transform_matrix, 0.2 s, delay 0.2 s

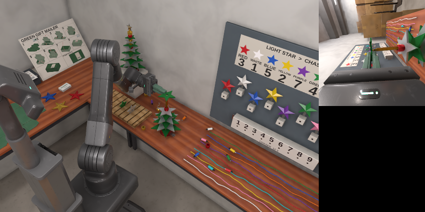R 507 -57 265, -14 -99 -1, 0 1 -100, 4. Base. Camera -365 -581 1112, 62 39 -68, 53 -85 0
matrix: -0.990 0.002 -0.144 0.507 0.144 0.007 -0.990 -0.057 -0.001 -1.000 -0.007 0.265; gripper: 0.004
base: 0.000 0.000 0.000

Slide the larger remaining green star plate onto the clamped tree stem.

matrix: -0.990 0.001 -0.144 0.507 0.144 0.007 -0.989 -0.057 0.000 -1.000 -0.007 0.239; gripper: 0.000
